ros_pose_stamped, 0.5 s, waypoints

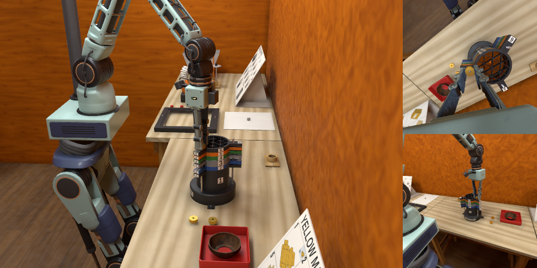R 418 -205 221, 0 0 -100, 32 95 0, 24. Base. Camera 505 -1315 718, -7 92 -39, 100 7 -1
pose: {position: {x: 0.4178, y: -0.2049, z: 0.2214}, orientation: {x: 0.161, y: 0.987, z: -0.001, w: 0.001}}
gripper: {position: 0.0239}
base: {forward: 0.0000, left: 0.0000, turn_left: 0.000}

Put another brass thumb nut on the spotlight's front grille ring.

pose: {position: {x: 0.4178, y: -0.2050, z: 0.2213}, orientation: {x: 0.157, y: 0.988, z: -0.001, w: 0.001}}
gripper: {position: 0.0441}
base: {forward: -0.0001, left: 0.0000, turn_left: 0.000}
